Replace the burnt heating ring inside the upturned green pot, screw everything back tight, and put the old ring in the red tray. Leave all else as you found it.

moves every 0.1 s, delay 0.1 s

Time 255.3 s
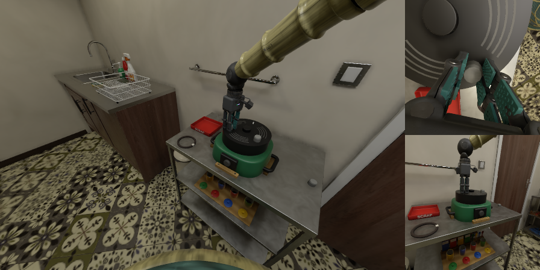C537 R532585393500600500418500443026e571465297

hold
hold
R500496500500499500500
R502480498500494500500
R509468494500487500500
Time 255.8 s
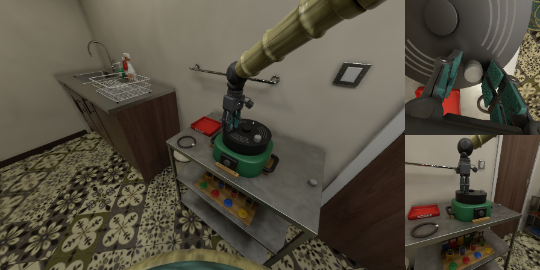C537 R532584392500600500419500441044e572465296

R527475483500475500500
R544490474500464500500
R551499470500460500500
R552500469500459500500
R550500469499459499500
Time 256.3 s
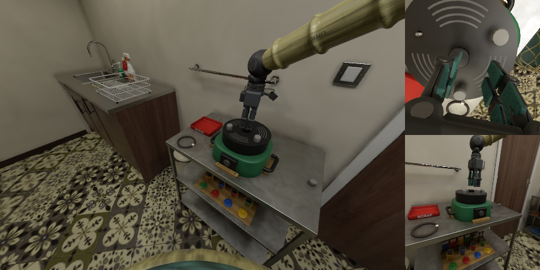C537 R551575381500600501464501407044e596465284

R550501470499460499500
R551501470499460500500
R551501469500460500500
R551501469500460499500
R550501469499459499500
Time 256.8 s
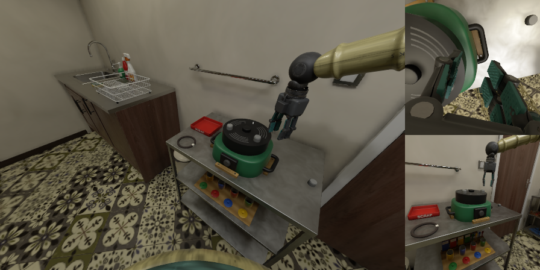C537 R579576365499600501538501408044e633479266

R550503469499459499500
R550507470499460500500
R549514471499460500500
R545524473499460499500
R538536477500459499500
